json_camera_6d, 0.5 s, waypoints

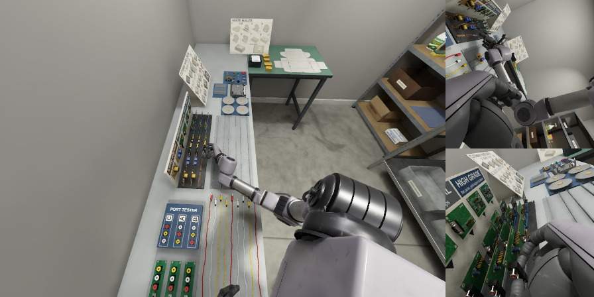R -113 21 883, -82 15 55, 25 -77 59, 4, tips 16 32 108, 22 57 110, 5 45 64, -12 42 57, -28 40 52. L 51 448 390, 92 -39 -1, 28 69 -67, 96, tips 15 12 123, 26 -105 124, 5 -106 125, -16 -106 122, -40 -102 103. Base. Head -57 57. Camera 805, 0 -54 -84
{"right": {"position": [-0.113, 0.021, 0.883], "rotation": [-0.513, -0.622, -0.592, 0.251, -0.768, 0.589], "gripper": 0.004, "thumb": [0.016, 0.032, 0.108], "index": [0.022, 0.057, 0.110], "middle": [0.005, 0.045, 0.064], "ring": [-0.012, 0.042, 0.057], "little": [-0.028, 0.040, 0.052]}, "left": {"position": [0.051, 0.448, 0.390], "rotation": [-0.267, -0.613, -0.744, 0.281, 0.689, -0.668], "gripper": 0.096, "thumb": [0.015, 0.012, 0.123], "index": [0.026, -0.105, 0.124], "middle": [0.005, -0.106, 0.125], "ring": [-0.016, -0.106, 0.122], "little": [-0.040, -0.102, 0.103]}, "base": [0.000, 0.000, 0.000], "head": [-0.999, 0.999]}

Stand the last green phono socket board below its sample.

{"right": {"position": [-0.121, 0.037, 0.905], "rotation": [-0.532, -0.619, -0.577, 0.254, -0.767, 0.589], "gripper": 0.000, "thumb": [0.017, 0.036, 0.107], "index": [0.022, 0.053, 0.107], "middle": [0.005, 0.045, 0.064], "ring": [-0.012, 0.042, 0.057], "little": [-0.028, 0.040, 0.052]}, "left": {"position": [0.050, 0.448, 0.389], "rotation": [-0.266, -0.613, -0.744, 0.282, 0.689, -0.668], "gripper": 0.096, "thumb": [0.015, 0.012, 0.123], "index": [0.026, -0.105, 0.124], "middle": [0.005, -0.106, 0.125], "ring": [-0.016, -0.106, 0.122], "little": [-0.040, -0.102, 0.103]}, "base": [0.000, 0.000, 0.000], "head": [-0.999, 0.999]}
